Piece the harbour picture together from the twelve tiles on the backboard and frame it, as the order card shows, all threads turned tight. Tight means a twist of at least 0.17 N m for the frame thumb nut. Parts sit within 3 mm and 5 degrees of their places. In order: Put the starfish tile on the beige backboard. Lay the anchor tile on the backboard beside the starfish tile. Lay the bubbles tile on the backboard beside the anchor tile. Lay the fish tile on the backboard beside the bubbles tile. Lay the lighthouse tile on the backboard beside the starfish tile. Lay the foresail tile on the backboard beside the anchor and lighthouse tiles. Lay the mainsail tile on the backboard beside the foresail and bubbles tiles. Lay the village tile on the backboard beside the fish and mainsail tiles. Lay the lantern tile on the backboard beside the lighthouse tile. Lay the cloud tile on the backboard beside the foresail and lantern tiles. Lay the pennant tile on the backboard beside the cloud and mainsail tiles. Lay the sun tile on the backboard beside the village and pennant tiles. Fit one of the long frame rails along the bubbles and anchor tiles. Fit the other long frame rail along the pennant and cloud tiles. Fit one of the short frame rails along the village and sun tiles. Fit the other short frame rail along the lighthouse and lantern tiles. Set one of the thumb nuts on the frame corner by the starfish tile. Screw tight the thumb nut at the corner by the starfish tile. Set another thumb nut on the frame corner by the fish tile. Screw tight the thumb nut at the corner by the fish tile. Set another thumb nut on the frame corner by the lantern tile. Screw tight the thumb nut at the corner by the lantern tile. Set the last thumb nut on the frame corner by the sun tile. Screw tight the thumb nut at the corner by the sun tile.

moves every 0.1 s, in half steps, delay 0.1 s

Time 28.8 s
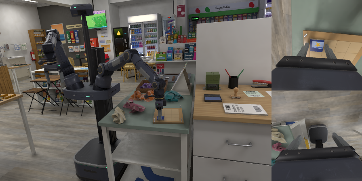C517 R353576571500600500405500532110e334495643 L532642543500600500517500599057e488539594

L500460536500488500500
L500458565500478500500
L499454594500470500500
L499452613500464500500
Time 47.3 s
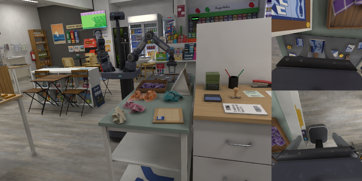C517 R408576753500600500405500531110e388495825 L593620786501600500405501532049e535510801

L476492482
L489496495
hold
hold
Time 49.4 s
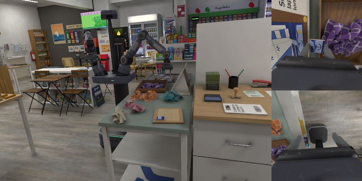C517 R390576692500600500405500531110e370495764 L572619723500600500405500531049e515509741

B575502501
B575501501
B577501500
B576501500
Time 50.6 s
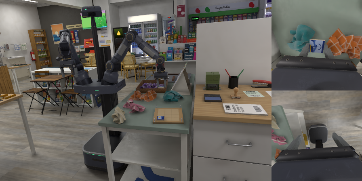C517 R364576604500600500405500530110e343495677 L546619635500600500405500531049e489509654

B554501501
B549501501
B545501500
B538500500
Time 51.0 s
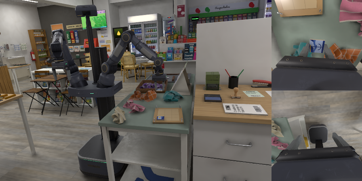C517 R359576585500600500405500530110e339495660 L540619617500600500405500531049e484509638

B533500500
B528500500
B521501500
B515501500
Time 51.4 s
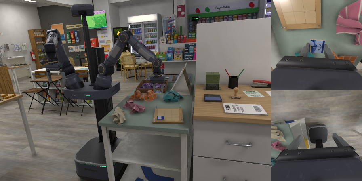C517 R355576572500600500405500530110e334495646 L536619604500600500405500531049e480509624

B509500500
hold
hold
hold
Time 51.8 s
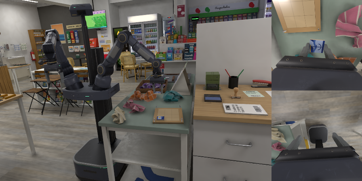C517 R354576570500600500405500530110e333495642 L536619602500600500405500531049e479509620

hold
hold
hold
hold
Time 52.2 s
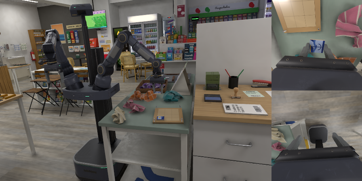C517 R354576570500600500405500530110e333495642 L536619602500600500405500531049e479509619

L498498496
L498500484500498500500
L498504460500496500500
L499510434500494500500
L497520408500492500500
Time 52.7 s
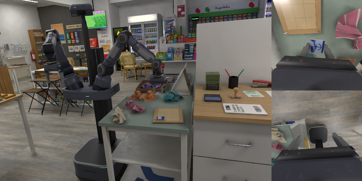C517 R354576570500600500405500530110e333495642 L535620595500600500404500529049e480511616

L496532391498490499500
L496544381498490499500
L496552384498490499500
L497554401500490500500
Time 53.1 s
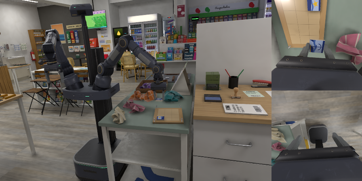C517 R354576570500600500405500530110e333495642 L535628572500600500402500522049e482523602

L498550421498492499500
L499534448498494499500
L497516472
hold
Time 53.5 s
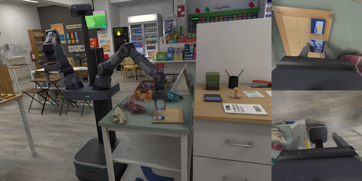C517 R354576570500600500405500530110e333495642 L535637557500600500401500517049e483532594

hold
hold
hold
L501498503
hold
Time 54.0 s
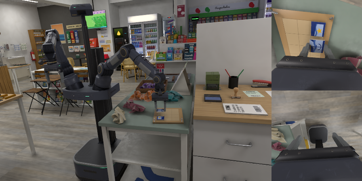C517 R354576570500600500405500530110e333495642 L535638556500600500401500517049e483533594

L499498504
hold
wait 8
L499500502
L499502502
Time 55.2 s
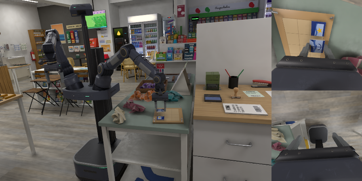C517 R354576570500600500405500530110e333495642 L535638556500600500401500517049e483533594

L499510502
L499518502
L498526503
L498528503
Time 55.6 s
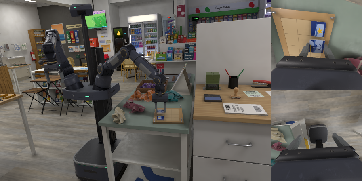C517 R354576570500600500405500530110e333495642 L535641556500600500401500517049e484535594

L497522501
L498512499
L497506498
L498502499
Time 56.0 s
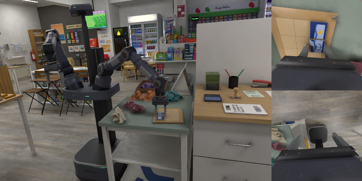C517 R354576570500600500405500530110e333495642 L535645556500600500401500517049e485538593

hold
L500498500
hold
L499498502
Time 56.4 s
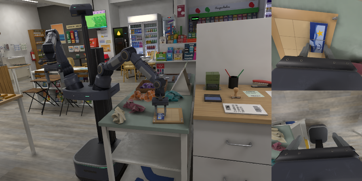C517 R354576570500600500405500530110e333495642 L535646555500600500401500517049e485538592

hold
hold
L499498502500500500510
L499498502500500500508
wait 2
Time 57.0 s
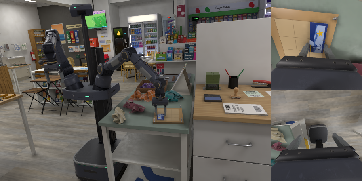C517 R354576570500600500405500530110e333495642 L535646555500600500401500517058e485538592

L498496503
L498492503
L499482502
L499470502
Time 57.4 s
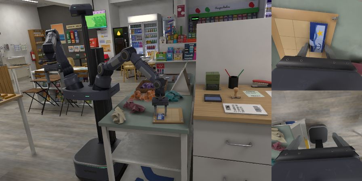C517 R354576570500600500405500530110e333495642 L534646555500600500401500517057e485538592

L498464506
L501462513
L506462531
L511462556
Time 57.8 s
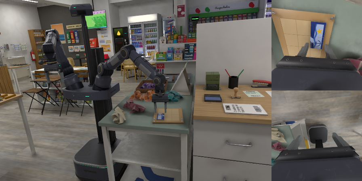C517 R354576570500600500405500530110e333495642 L535638557500600500401500517057e484532596

L517460579
L522456599
L523454612
L524454618
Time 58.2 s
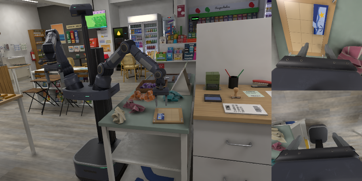C517 R354576570500600500405500530110e333495642 L538631571500600500401500517057e484524603

L524460615
L524464618
L524468618
L524470615
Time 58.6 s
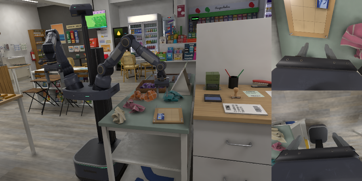C517 R354576570500600500405500530110e333495642 L544622599500600500401500517057e485514618

L524474615
L525478613
L523484605
L518488587
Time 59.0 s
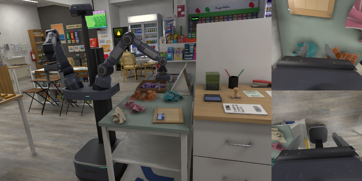C517 R354576570500600500405500530110e333495642 L549617620500600500401500517057e486512624

L512492564500500500500
L506494538
L502496516
hold
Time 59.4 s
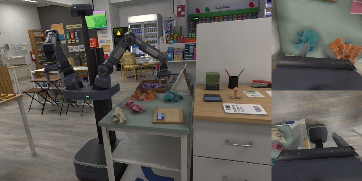C517 R354576570500600500405500530110e333495642 L552616634500600500401500517057e488513629

hold
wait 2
L498500503
hold
L497500501
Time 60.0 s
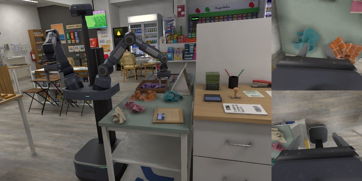C517 R354576570500600500405500530110e333495642 L552616634500600500401500517057e488513629

hold
L499498502
hold
B498500500
B494500500
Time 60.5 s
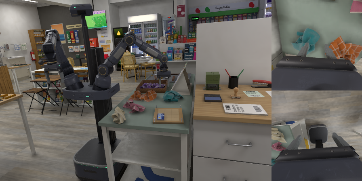C517 R354576570500600500405500530110e333495642 L552616634500600500401500517057e488513629

B487500500
B479499500
B472499500
B465499500
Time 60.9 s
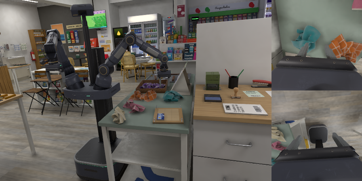C517 R356576574500600500405500530110e335495647 L554616638500600500401500517057e489513634

B459499499
B453499499
B447499500
B442499500
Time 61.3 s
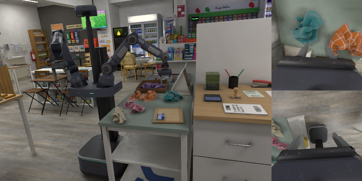C517 R361576593500600500405500530110e341495669 L559616657500600500401500517057e495513655

B438499500
B435499499
B432498499
B428498499
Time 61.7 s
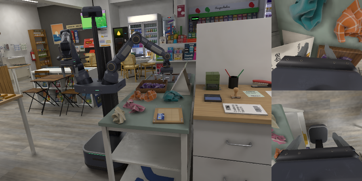C517 R367576615500600500405500530110e347495688 L566616679500600500401500517057e501513674

B426498500
B425499500
B426498500
B428498500
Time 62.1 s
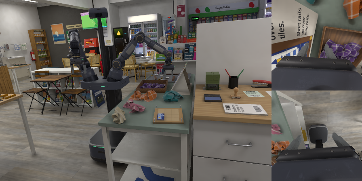C517 R377576650500600500405500530110e357495725 L575616713500600500401500517057e512513711

B427498500
B429499499
B433499499
B436499500
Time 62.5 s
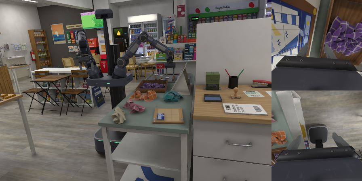C517 R384576675500600500405500531110e364495747 L583616739500600500401500517057e518513734

B439498500
B443498500
B449499499
B455499499
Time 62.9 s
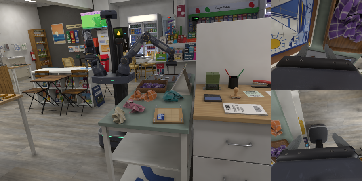C517 R392576703500600500405500531110e373495778 L591616766500600500401500517057e527513764

B461499500
B467499500
B473500500
B481500500
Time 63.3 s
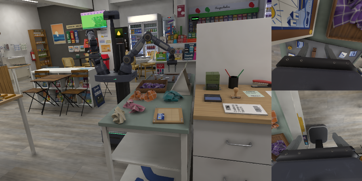C517 R397576717500600500405500531110e376495789 L595616780500600500402500517057e530513775

B488500500
hold
hold
hold
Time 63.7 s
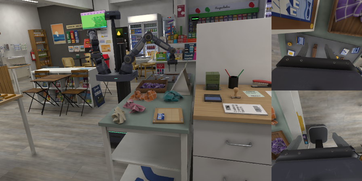C517 R398576723500600500405500531110e378495795 L597616785500600500402500517057e532513781

L503500502
L513504506500502500500
L532514517500506500500
L554526524500508500500
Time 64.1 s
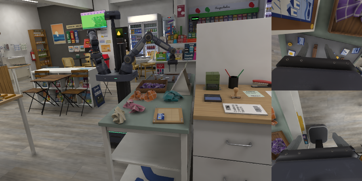C517 R398576722500600500405500531110e378495795 L599616785500600500402500518057e535515781

L572548532500510500500
L582568532498512499500
L580578518498512499500
L569572501498510499500
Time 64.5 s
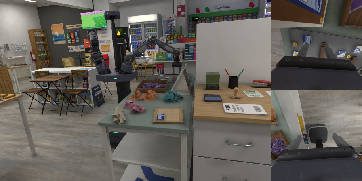C517 R398576722500600500405500531110e378495795 L615628791499600500403500526057e549534784

L544550491
L522528493501502498500
L508510496
hold
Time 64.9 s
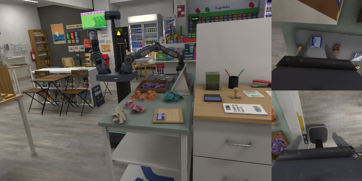C517 R398576722500600500405500531110e378495795 L623638790499600500404499530057e553544784

hold
hold
L500498500
hold
L499498502
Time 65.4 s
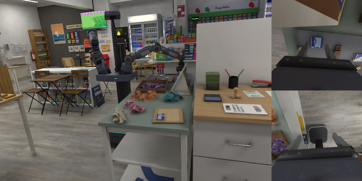C517 R398576722500600500405500531110e378495795 L623638789500600500404500530057e553544784

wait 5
L501498503
hold
L498498503
hold
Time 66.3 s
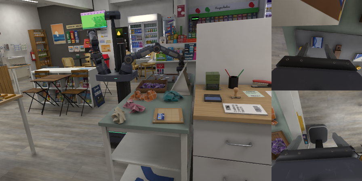C517 R398576722500600500405500531110e378495795 L624638790500600500404500530057e553544785

hold
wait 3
L498500503
L497504505
L498512506500498500500
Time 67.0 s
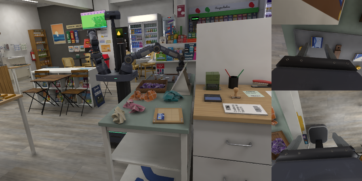C517 R398576722500600500405500531110e378495795 L623638790500600500404500530057e553544785

L498520506
L498528503498498499500
L496530502
L499528502
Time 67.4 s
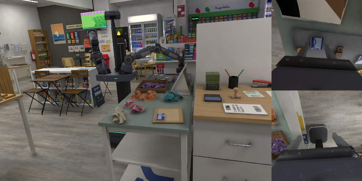C517 R398576722500600500405500531110e378495795 L623643791500600500404500528057e554547785

L499524502
L499516502
L499506502
hold
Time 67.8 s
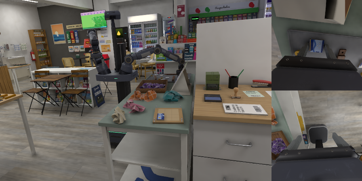C517 R398576722500600500405500531110e378495795 L623648791500600500404500528057e555550785

hold
L497500501500500500486
hold
L499498502
hold
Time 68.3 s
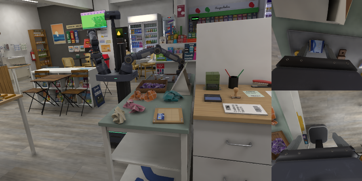C517 R398576722500600500405500531110e378495795 L623648791500600500404500528049e555550785

hold
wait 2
L499492502
L499484502
L497468501
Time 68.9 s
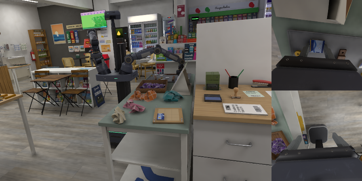C517 R398576722500600500405500531110e378495795 L623647791500600500404500528049e555549785

L496454502
L488446507
L477446513500498500500
L451444515500494500500
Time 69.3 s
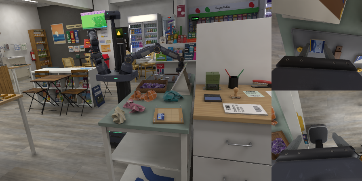C517 R398576722500600500405500531110e378495795 L622638791500600500404500528049e552541785

L426440513500492500500
L407436498500490500500
L400438483502488501500
L406448478501490503500
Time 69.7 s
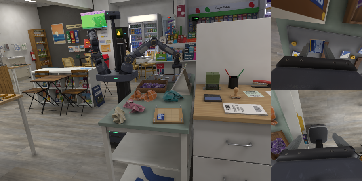C517 R398576722500600500405500531110e378495795 L606626792501600500402501522049e540520783

L423460482499492502500
L451476491499494502500
L473488497
L490496500
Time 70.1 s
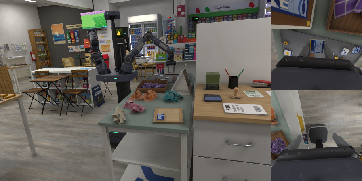C517 R398576722500600500405500531110e378495795 L592619789500600500401500517049e531511782

hold
hold
hold
B503500500
B510500500
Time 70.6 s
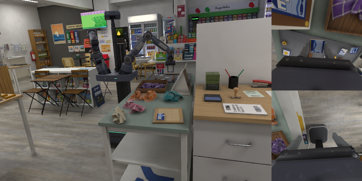C517 R398576722500600500405500531110e378495794 L592619788500600499401500517049e531511782

B519501500
B527501500
B534501500
B541501500
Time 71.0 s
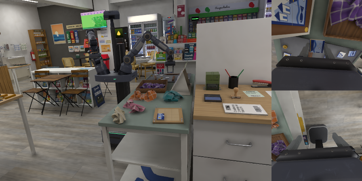C517 R395576712500600500405500531110e375495784 L589619778500600499401500517049e528511772

B547501500
B553501500
B557501500
B562501500
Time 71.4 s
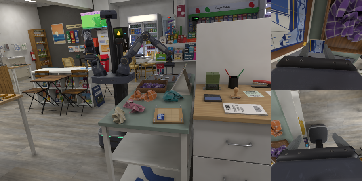C517 R389576691500600500405500531110e369495763 L583619757500600499401500517049e522511751

B568502500
B569502499
B573502499
L498498499 B572501500
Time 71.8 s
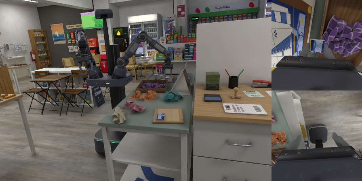C517 R380576663500600500405500531110e360495735 L574619729500600500401500517049e513511723

B574502500
B572502500
B572502500
B571501500
